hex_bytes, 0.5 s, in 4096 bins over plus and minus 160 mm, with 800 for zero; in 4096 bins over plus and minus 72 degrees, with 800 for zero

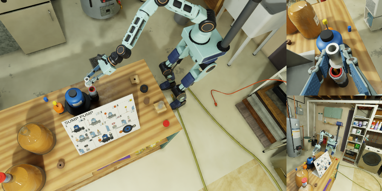R -238 1140 598, -74 57 -36, -44 0 90, 27. Base. Camera 1388, 7 91 41, 100 -8 0

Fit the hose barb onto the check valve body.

8128228837F97FE806FE7800800800
